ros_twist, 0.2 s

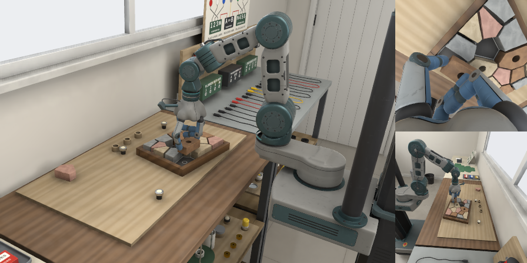R 510 37 103, 0 -1 -100, -14 -99 1, 78, tips 0 -48 157, -23 0 97, 0 49 158, 15 0 130. Base. Camera -81 1128 719, 41 -81 -42, -88 -48 6

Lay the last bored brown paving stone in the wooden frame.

twist: {linear: {x: -0.012, y: 0.088, z: -0.018}, angular: {x: -0.03, y: 0.00, z: -0.23}}
gripper: {position: 0.063}
thumb: {thumb_x: 0.000, thumb_y: 0.000, thumb_z: 0.000}
index: {index_x: 0.000, index_y: 0.000, index_z: 0.000}
middle: {middle_x: 0.000, middle_y: 0.000, middle_z: 0.000}
ring: {ring_x: 0.000, ring_y: 0.000, ring_z: 0.000}
cmd_vel: {linear: {x: 0.000, y: 0.000}, angular: {z: 0.00}}
